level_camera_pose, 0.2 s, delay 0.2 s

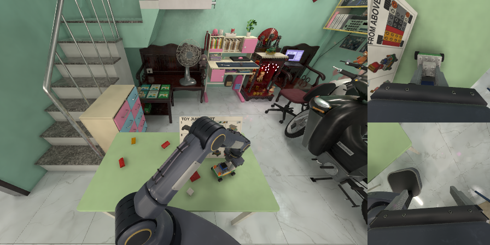R 503 491 -34, 0 100 1, 87 1 -50, 110. L 282 708 385, 0 100 0, 38 0 -92, 31. Base. Camera 1505, 0 68 74, 100 0 0
R626623242500600501587501450110 L571677346500600500538500408031 B500500500

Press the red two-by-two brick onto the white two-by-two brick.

L571678346500600500538500408046
